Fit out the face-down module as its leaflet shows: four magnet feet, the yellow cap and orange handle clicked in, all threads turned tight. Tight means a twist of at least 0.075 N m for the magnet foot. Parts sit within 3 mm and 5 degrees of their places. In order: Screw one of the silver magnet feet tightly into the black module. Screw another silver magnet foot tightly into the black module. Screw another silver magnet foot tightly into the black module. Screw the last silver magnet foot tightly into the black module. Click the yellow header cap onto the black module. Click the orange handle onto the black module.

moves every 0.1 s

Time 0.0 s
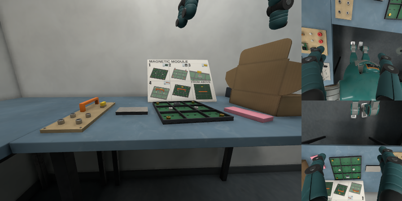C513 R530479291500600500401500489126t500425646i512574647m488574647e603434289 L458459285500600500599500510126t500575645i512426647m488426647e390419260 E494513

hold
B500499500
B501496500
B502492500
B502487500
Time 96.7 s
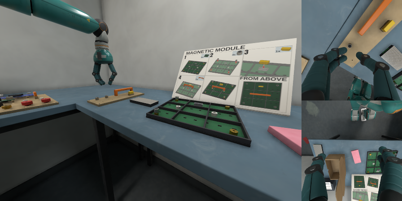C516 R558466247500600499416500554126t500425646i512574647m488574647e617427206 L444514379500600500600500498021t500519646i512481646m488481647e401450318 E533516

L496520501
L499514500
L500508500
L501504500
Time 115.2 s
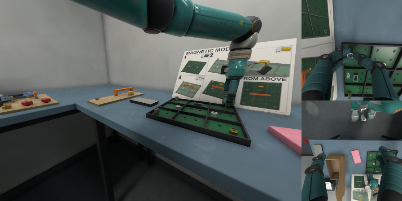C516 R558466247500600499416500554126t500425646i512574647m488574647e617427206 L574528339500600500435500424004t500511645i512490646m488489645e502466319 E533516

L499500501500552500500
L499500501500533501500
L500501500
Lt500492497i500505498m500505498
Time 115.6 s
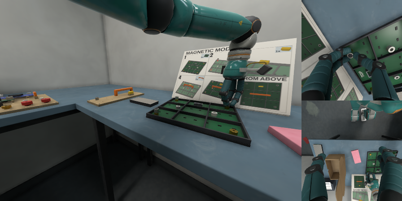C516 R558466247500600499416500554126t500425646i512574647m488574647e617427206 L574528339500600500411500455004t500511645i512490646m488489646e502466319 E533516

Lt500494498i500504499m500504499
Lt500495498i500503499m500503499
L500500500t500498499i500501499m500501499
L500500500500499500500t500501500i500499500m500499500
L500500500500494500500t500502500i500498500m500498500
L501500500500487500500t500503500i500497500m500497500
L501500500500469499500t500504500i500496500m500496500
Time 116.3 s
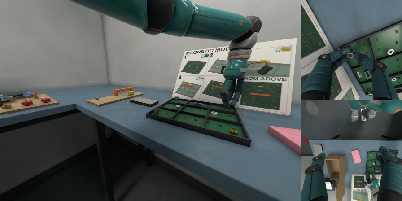C516 R558466247500600499416500554126t500425646i512574647m488574647e617427206 L574528339500600500416500446009t500514645i512488646m488487646e502466319 E533516

L501500500500452499500i500496500m500496500
L501500500500445500500i500496500m500498500
L501500500500443500500t500502500m500498500
L501500500500443499500t500502500
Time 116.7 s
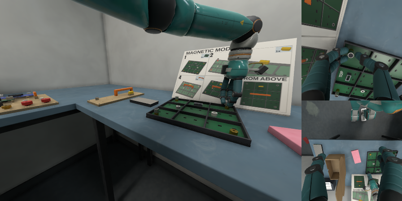C516 R558466247500600499416500554126t500425646i512574647m488574647e617427206 L574528339500600500478500403016t500517645i512484646m488484646e503466318 E533516

L501500500500443499500
L501500501500443499500m500499501e501495499
L501500501500444500500
L501499501500442500500i500499500
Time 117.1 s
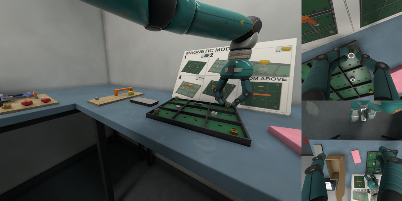C516 R558466247500600499416501554126t500425646i512574647m488574647e617427206 L575528339500600500559500419019t500518645i512483646m488482647e503465318 E533516

L501500500500443499500
L500500501500443499500
L500500501500443500500
L500500501500443500500
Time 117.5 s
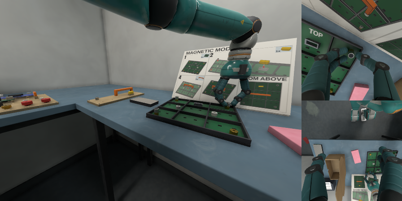C516 R558466247500600499416501554126t500425646i512574647m488574647e617427206 L575528340500600500600500492019t500518645i512482646m488482647e504464317 E533516

L500500501500443500500
L499500502500443499500
L499500501500443499500
L499500501500443500500
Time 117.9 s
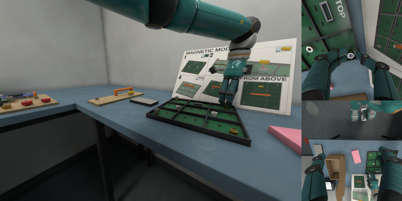C516 R558466247500600499416500554126t500425646i512574647m488574647e617427206 L575528340500600500572500570019t500518645i512482646m488482647e503464318 E533516

L499500500500443500500
L499500500500443500500
L499500500500443499500
L499500499500443499500
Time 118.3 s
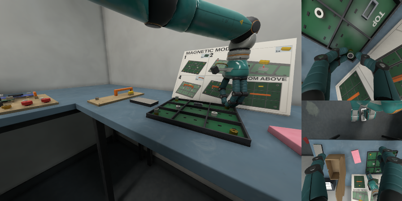C516 R558466247500600499416500554126t500425646i512574647m488574647e617427206 L574528340500600500494500600019t500518645i512482646m488482647e503463318 E533516

L499500499500443500500
L499500499500442500500
L500500499500442499500
L500499500500443499500
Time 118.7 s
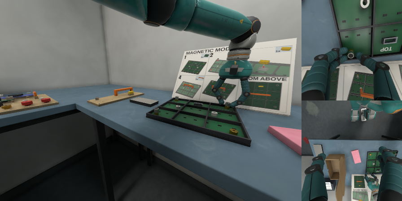C516 R558466247500600499416500554126t500425646i512574647m488574647e617427206 L574528340500600501421500561019t500518645i512482646m488482647e502462318 E533516

L499499499499447500500
L499500499499467500500
L500501500500487500500
hold
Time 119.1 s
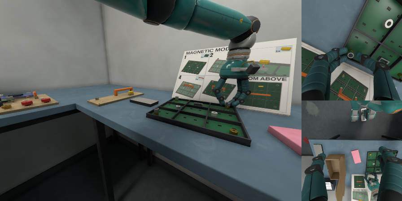C516 R558466247500600499416500554126t500425646i512574647m488574647e617427206 L574528340500600500401500514019t500518645i512482646m488482647e503462318 E533516

hold
Lt500497501i500503501m500505500
Lt500496501i500504501m500506500
Lt500496500i500504500
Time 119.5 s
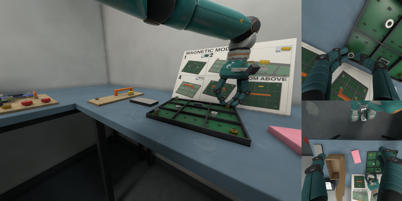C516 R558466247500600499416500554126t500425646i512574647m488574647e617427206 L574528340500600500401500514013t500516646i512484647m488486647e503462318 E533516

Lt500495500i500506500m500505500
Lt500496499i500504499m500503499
Lt500492497i500506498m500506498
L500500500500503500500t500493497
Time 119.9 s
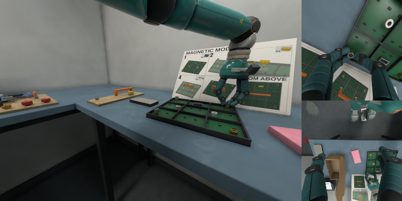C516 R558466247500600499416500554126t500425646i512574647m488574647e617427206 L574528340500600500401500515007t500512645i512489646m488489647e503462318 E533516

L500500500500517500500m500505498
L500500501500533500500t500493498i500504499m500506498
L500500501500544500500m500505498
L500500501500551500500
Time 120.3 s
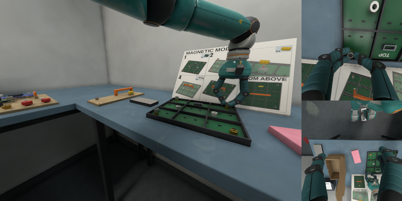C516 R558466247500600499416500554126t500425646i512574647m488574647e617427206 L574528340500600500422500562005t500512645i512489646m488489646e502462318 E533516

L500500501500554500500t500494497
L501500501500555501500
L501500501501555501500
L501500501500555500500t500495498
